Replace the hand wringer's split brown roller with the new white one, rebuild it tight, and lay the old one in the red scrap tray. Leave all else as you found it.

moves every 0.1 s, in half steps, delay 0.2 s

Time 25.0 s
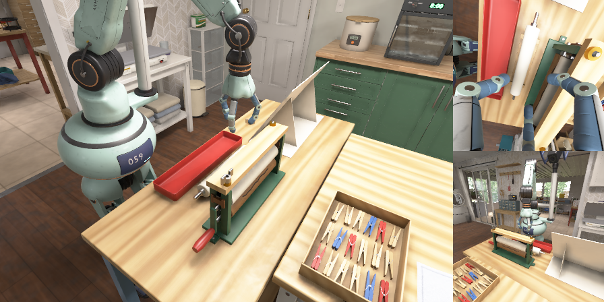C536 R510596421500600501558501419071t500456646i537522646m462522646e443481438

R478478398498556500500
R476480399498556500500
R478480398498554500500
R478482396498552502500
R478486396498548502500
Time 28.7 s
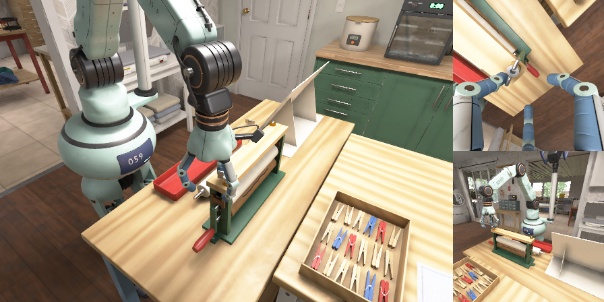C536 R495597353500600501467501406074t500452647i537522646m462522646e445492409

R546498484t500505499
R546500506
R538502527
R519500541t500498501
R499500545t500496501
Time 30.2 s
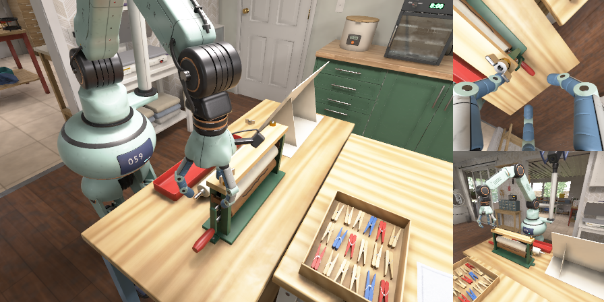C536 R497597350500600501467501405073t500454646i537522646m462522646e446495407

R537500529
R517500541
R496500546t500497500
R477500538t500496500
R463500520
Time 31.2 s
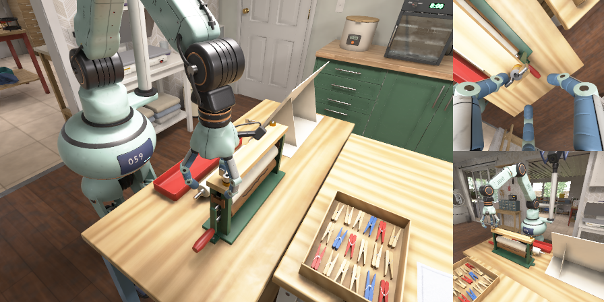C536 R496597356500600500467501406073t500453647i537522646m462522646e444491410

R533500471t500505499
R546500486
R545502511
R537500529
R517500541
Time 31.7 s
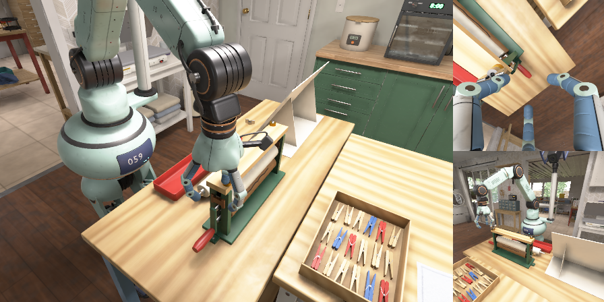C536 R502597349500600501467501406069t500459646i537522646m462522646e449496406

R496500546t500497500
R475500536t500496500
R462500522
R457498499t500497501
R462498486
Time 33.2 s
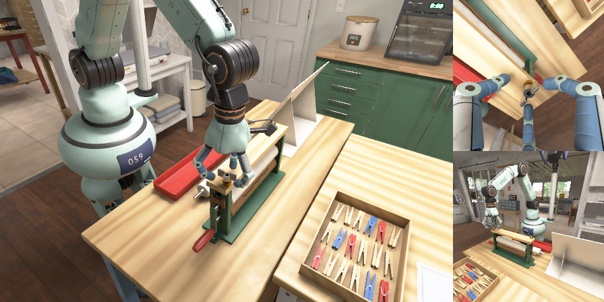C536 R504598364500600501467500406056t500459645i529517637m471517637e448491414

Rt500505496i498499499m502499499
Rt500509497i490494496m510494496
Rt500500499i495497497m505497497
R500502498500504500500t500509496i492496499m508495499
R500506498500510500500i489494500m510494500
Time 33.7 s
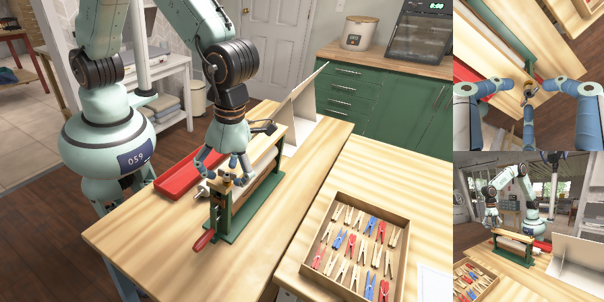C536 R504598364500600501467500406042t500469637i524514633m476514633e448491414

R500508498500512498500t500508497m510494500
R500508498500510498500t500507499i495497499m505497499
R500506498500506500500t500511499i496497499m500500499
R500506500t500502498i495497496m505497496
Rt500504495i489493491m511493492
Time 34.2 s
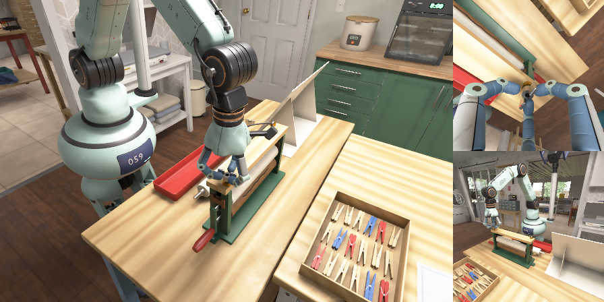C536 R504600364501600500459501409020t500479633i514509633m486508633e448492413

R500504500t500508492i484490486m517490487
Rt500510493i485490487m516490487
Rm515491488
Rt500509494
hold
hold
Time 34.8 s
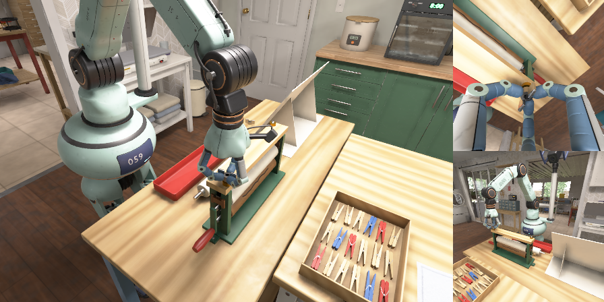C536 R504601363500600500459501409014t500482630i511507630m488507630e448492413

R500500502500480500500
R502500502500458500500
R503500503500430500500
R503500503500408500500
R503500503500400500500
R501500504500396500500
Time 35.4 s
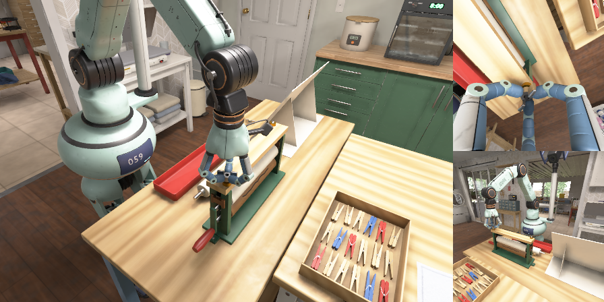C536 R504601363500600500506500400014t500482630i511507630m488507630e448492413

R501500504500394500500i486489488m515490487
R501500504500394500500
R501500504500394500500
R498500502500394500500
R498500502500400500500
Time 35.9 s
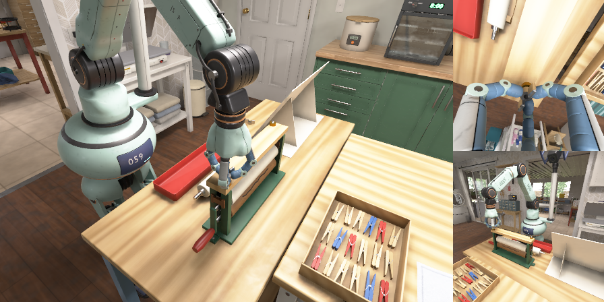C536 R505601364501600500586500449014t500482630i511506630m488506630e449492413

R498500502500408502500
R498500502500426502500
R498498500500448500500
R498492500500472500500
R498488500
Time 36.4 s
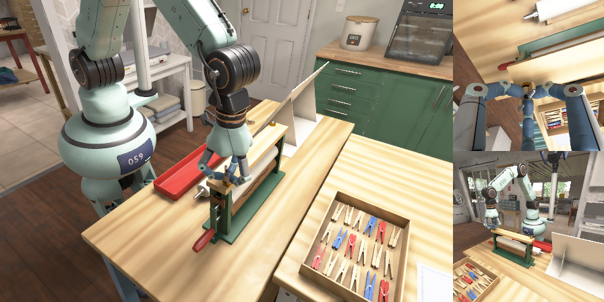C536 R505601364500600501597500523014t500482630i511506630m488506630e449492413

R500490498
hold
hold
Ri487489488m514490488
hold
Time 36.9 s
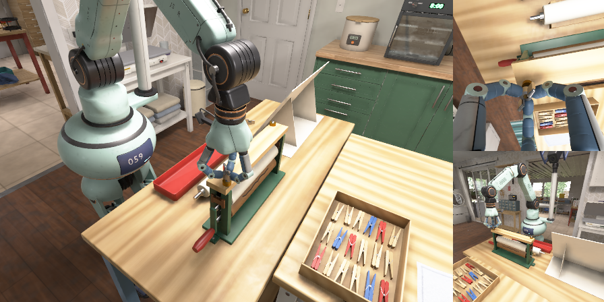C536 R505599364500600500596500527014t500481630i511506630m488506630e448492413

hold
R494490499
R483482496
R457488489500502498500
R431504484500504500500
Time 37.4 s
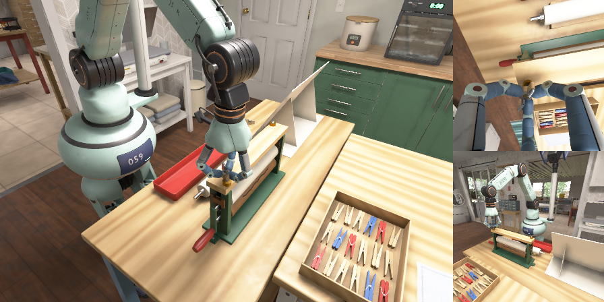C536 R503597364500600500596500526014t500481630i511505630m489506630e447490414

R416522479500506500500
R409538477500506500500
R411550476500506500500
R415560477498506502500
R424570479498504502500
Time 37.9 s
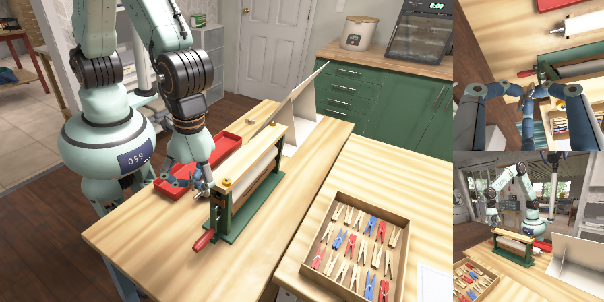C536 R481604358501600501598499522014t500481630i511505630m489506630e438487412

R431578482500504500500
R440586486m513489487
R448592489
R461596490498502502500
R470596492
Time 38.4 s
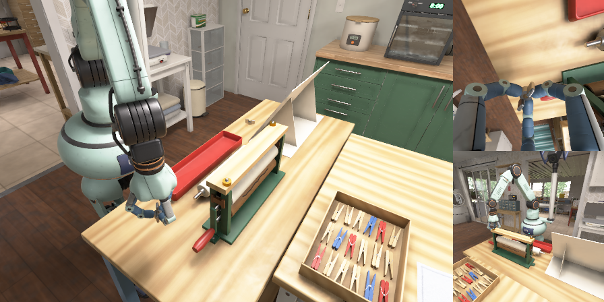C536 R463626353501600501598499519014t500480630i511505630m488505630e437494400

R483584496
R489570498
R496552499
R500534500
R500522500
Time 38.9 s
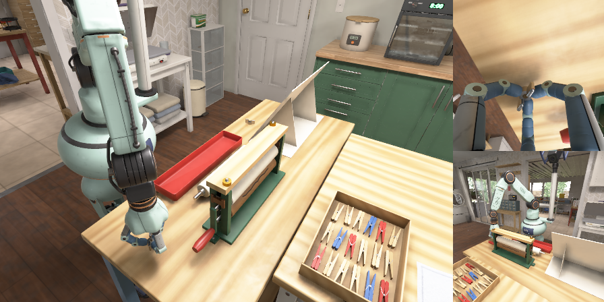C536 R458648352500600500598500518014t500480630i511505630m488505630e441507388

R500516500t500509496i491492492m510492491
R500510500500498498500t500503498i497497497m504497497
Rt500499500i501500500m499500500
R500500500500498500500t500497500i503502500m497502500
Rt500495500i504503500m496503500
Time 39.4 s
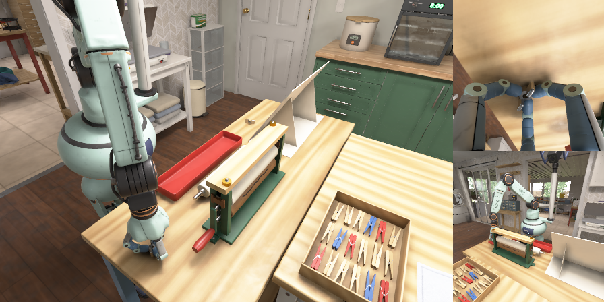C536 R458652352501600500598499519015t500479631i512505631m488505631e442510386

Rt500489502i512508501m488508501
Rt500493502m490507502
R498496500t500498501i507505501
R498480500t500502500
R500460500i498500501m502500501
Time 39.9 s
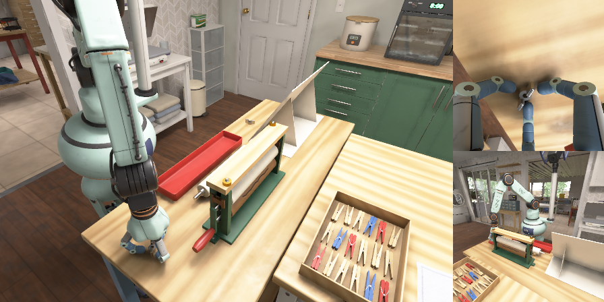C536 R458651352500600500598500519039t500470633i523513632m477513632e442510386

R502436502500502500500
R507418503500504500500t500502500i500501500m501500500
R515404505500508500500t500504499i498499498m502498498
R524396507500514500500t500503500i500499500m500499500
R537398509502522502500t500501500i497498499m503498499
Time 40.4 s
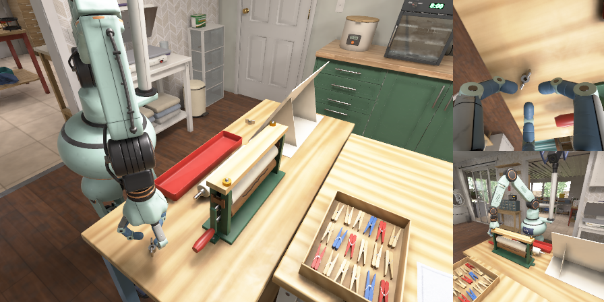C536 R460633353501600499599499516035t500474632i522513632m478513632e438497396

R550402512502530502500t500503498i493496497m507496497
R563408515500536500500t500500501i500500501m499501501
R572420519500540500500t500499501
R582430521502546500500
R593440523502550500500
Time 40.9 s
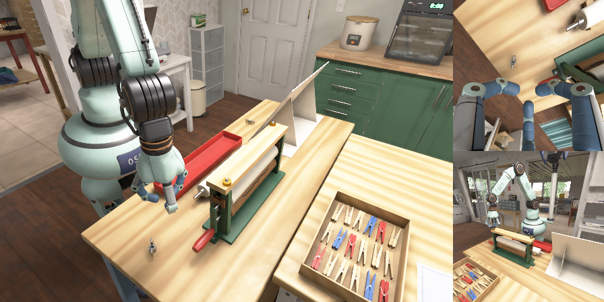C536 R474607357500600499599500487031t500476632i520511632m480512632e436487411

R597456524502550500500
R597474524500546500500
R584498521500534500500
R565516517502522498500
R537528510502510498500
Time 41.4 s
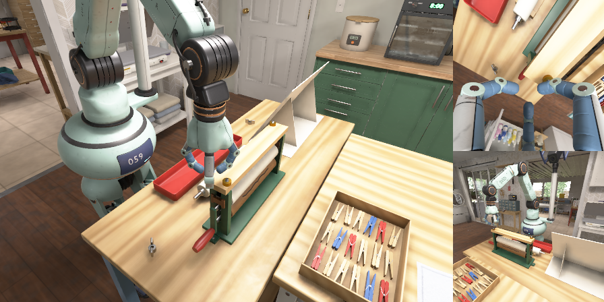C536 R499597363499600500585501447034t500475633i521512633m478513633e445489414

R513530503t500506500i496498500m505497500
R502526500
R500520500t500505500i495497500m505497500
R500510500t500503500i495497500m505497500
Rt500503500i495497500m505497500
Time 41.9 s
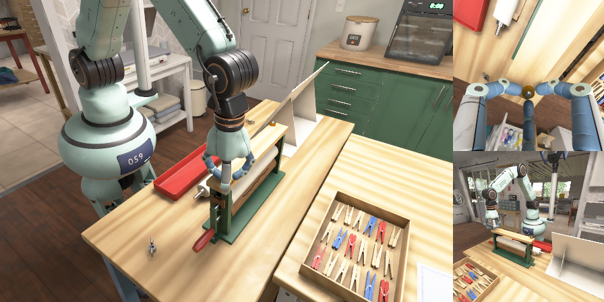C536 R504604364500600500583501444024t500480633i517510633m483510633e449493412

Rt500503500i495497500m505497500
Rt500501500i499500500m501500499
Rt500501498i496498497m504498496
Rt500504496i493496494m508495494
Rt500504497m507496495
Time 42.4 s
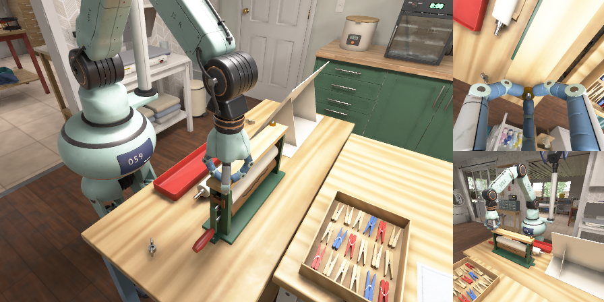C536 R504604364500600500583500444017t500482633i514508633m486508633e449493412

Ri494497496
Rt500503499
hold
R500498500
R500484500
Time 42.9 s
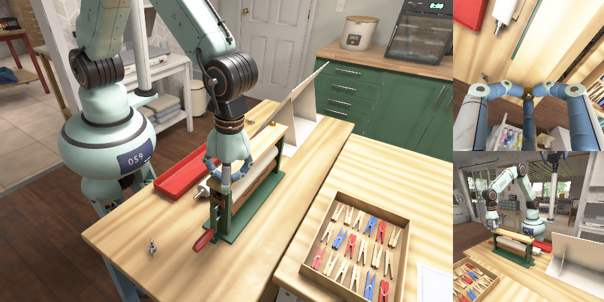C536 R504604364500600500583500444016t500483632i513507632m486508632e449493412

R498468500
R493460497500494500500
R486460491500486500500
R471476478500468500500
R454498467500448500500
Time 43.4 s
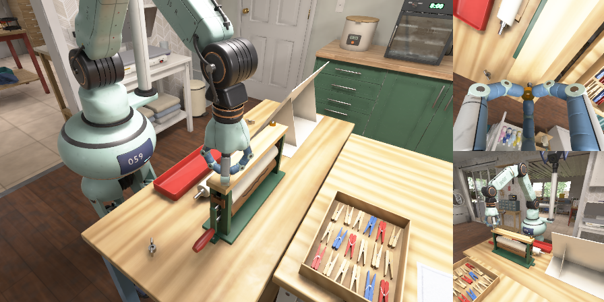C536 R502596363500600500585500448016t500483632i513507632m487508632e446490414

R444522459500438500500
R439538456500434500500t500504497i493497496m507496496
R437556456500434500500t500505497i492496495m508495495
R440570460498438500500
R447580462498446500500
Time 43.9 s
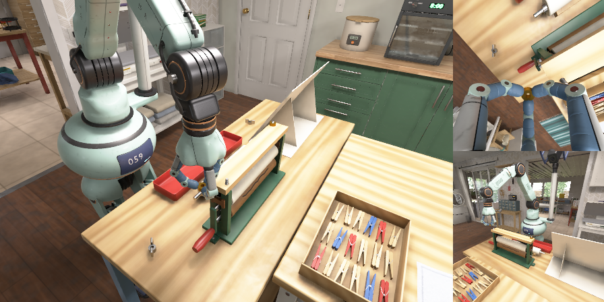C536 R488603353501600501600499502015t500483632i513507632m486508632e442491408

R452586465498456500500
R459590472498466500500
R466594477498474502500
R476598483500484500500
R483596487500494500500
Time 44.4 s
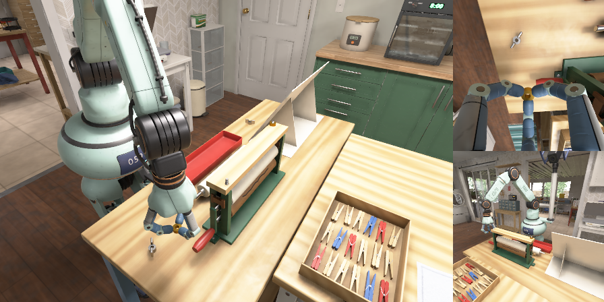C536 R475627344500600500592500540015t500483632i513507632m486507632e443501395

R488586492
R493568497
R498548498
R500532500
R500522500t500504498i493497496m507496496
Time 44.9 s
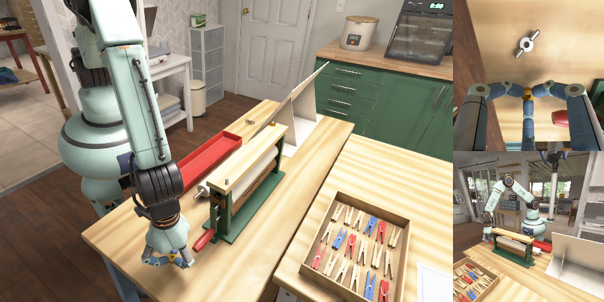C536 R472648342500600501591500542015t500483632i513507632m486507632e447514385

R500516500t500502499i496499498m504497498
R500510500500498500500t500501499i498499499m502499499
Rt500499500i501500500m499500500
R500500500498498500500t500497500i503501500m498502500
Rt500495500i504502499m496503499
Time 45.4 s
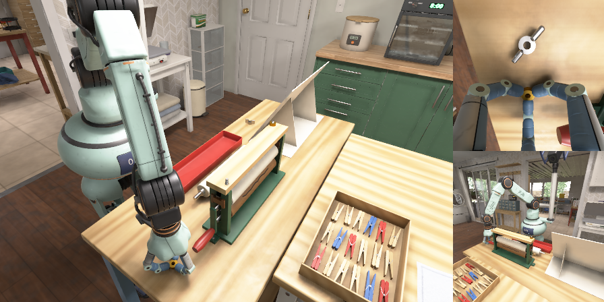C536 R472652342500600500590500543018t500482632i514507632m485508633e448517384

Rt500494500i506504500m494504499
Rt500497500m495503500
Rt500499501
R500496500t500499501i502502501m498501501
R500480500
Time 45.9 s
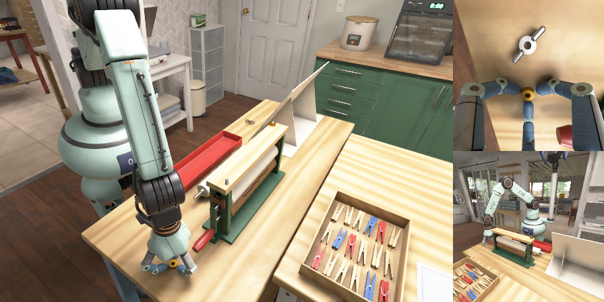C536 R472652342500600500590500544031t500476632i520511632m479512632e448517384

R500460502t500499500i501501500
R501432504
R503410505502502500500
R509400512502506500500
R514396517500508500500
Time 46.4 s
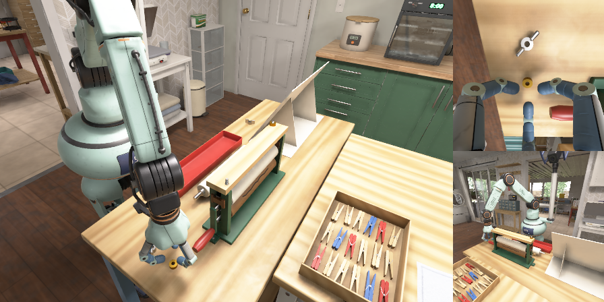C536 R473638342500600500590500543033t500475633i521512633m478512633e445507390

R520396526500510500500
R524402534502514500500
R532410542502516502500
R540416551502520502500
R548424561502524500500
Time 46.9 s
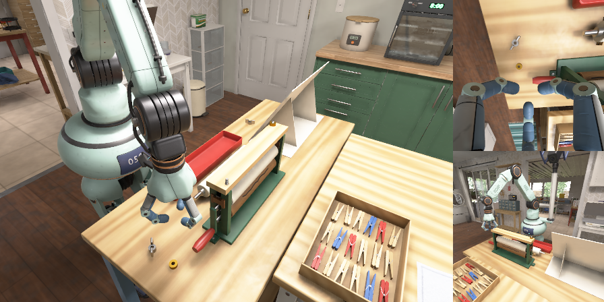C536 R478610350500600500595500533034t500475633i521512633m478512633e440492405

R551436567500526500500
R554448572500528500500
R559458577502530500500
R560468581502532500500
R563474585502532500500
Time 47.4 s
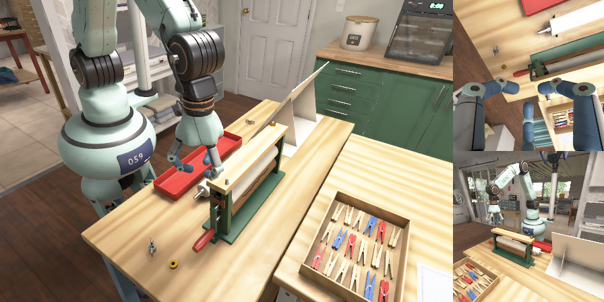C536 R493593369500600499600500508034t500475633i521512633m478512633e439484420

R564484587502532500500
R565492584502532500500
R565498584502530500500
R565502584502530498500
R566508586502530498500
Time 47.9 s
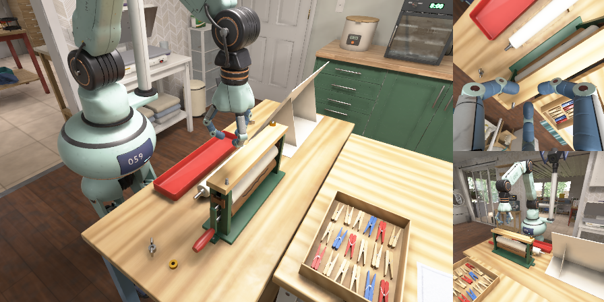C536 R510589393499600499597500477034t500475633i521512633m478512633e444483429

R566514586502530500500
R565518584502528500500
R563522583502524498500
R563526583502522498500
R560528579500520500500
